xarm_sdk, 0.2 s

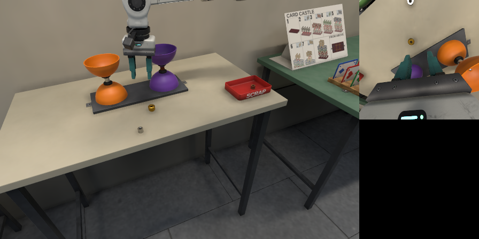R 699 223 139, 3 8 -100, 35 93 9, 42. Base. Camera 20 346 461, 74 -27 -61, -38 -92 -5
arm.set_servo_cartesian([699.4, 223.4, 139.1, 175.1, 0.1, 159.4])
arm.set_gripper_position(376)
base.move(0.0, 0.0, 0.0)

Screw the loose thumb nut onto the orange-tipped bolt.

arm.set_servo_cartesian([682.8, 213.9, 93.4, 178.2, -0.2, 159.4])
